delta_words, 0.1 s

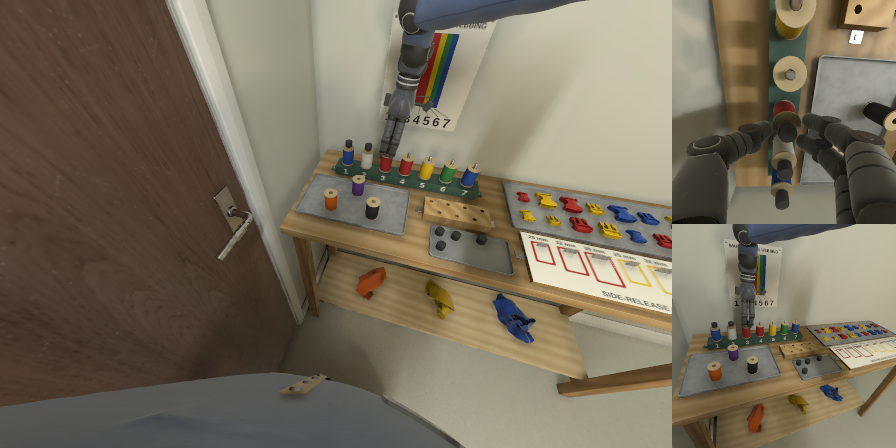R 175 417 695, -10 99 -4, -30 -7 -95, 34, tips 0 -27 177, 15 33 179, -15 28 178. Base. Camera 541, 0 76 65, 100 0 0

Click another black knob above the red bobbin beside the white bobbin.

R left 2 up 5 tipnear 2 tipright 5 close 4t500499500i500493499m500498500 B500500500
